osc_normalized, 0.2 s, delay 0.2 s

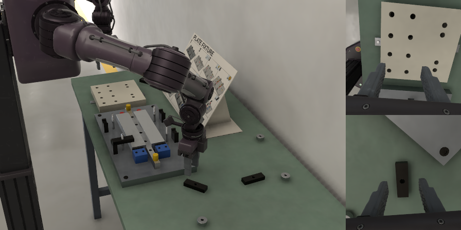R 426 -251 74, 0 0 -100, 72 69 0, 46. L 301 411 167, 0 0 -100, 100 0 0, 53. Base. Camera -27 -1352 963, 29 81 -50, 94 -33 0

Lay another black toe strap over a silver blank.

[0.005, -0.008, -0.012, 0.000, 0.000, 0.000, 0.17, 0.000, 0.000, 0.000, 0.000, 0.000, 0.000, 0.03, 0.000, 0.000, 0.000]
